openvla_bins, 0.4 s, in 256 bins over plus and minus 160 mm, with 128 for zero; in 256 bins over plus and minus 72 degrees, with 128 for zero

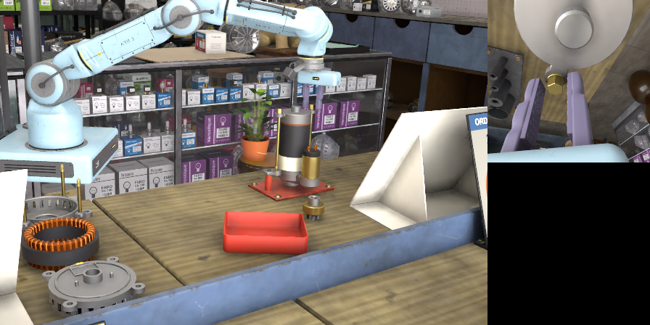R 166 -154 1563, -4 96 29, -89 -16 43, 24. Base. Camera 527, 3 -96 -29

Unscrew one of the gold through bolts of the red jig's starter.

133 127 132 125 206 152 85 128 128 128
